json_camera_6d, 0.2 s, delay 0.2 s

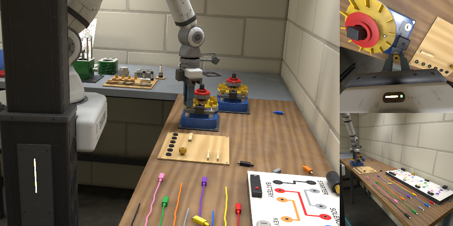R 62 -37 1509, -4 96 28, 33 28 -90, 20. Base. Camera 473, 4 -96 -28
{"arm": {"position": [0.062, -0.037, 1.509], "rotation": [0.944, -0.060, 0.324, 0.327, 0.277, -0.903], "gripper": 0.020}, "base": [0.000, 0.000, 0.000]}

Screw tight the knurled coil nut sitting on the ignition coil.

{"arm": {"position": [0.062, -0.037, 1.509], "rotation": [0.819, 0.190, -0.541, -0.572, 0.210, -0.793], "gripper": 0.000}, "base": [0.000, 0.000, 0.000]}
